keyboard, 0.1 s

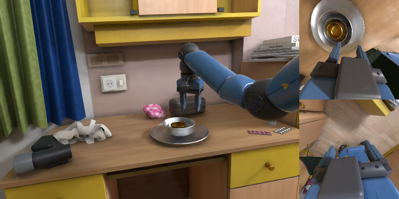R 834 315 432, 0 100 0, 81 0 -58, 94. L 159 200 716, 6 97 22, 81 8 -58, 51. Camera 1073, -1 21 98, 100 7 0

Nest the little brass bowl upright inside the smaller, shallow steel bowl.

L> r2 s2 z19
